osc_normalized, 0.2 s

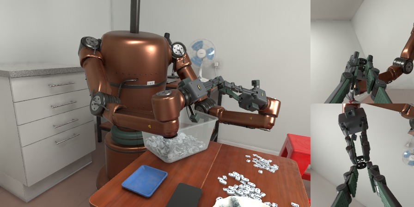R 600 211 918, -41 89 17, -78 -25 -58, 23. L 597 258 899, 3 -93 37, -77 -25 -58, 17. Camera 1235 -217 1022, -93 28 -25, 28 96 2

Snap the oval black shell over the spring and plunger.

[0.001, 0.001, -0.004, 0.000, 0.000, 0.000, 0.76, 0.000, 0.000, 0.000, 0.000, 0.000, 0.000, 0.86]
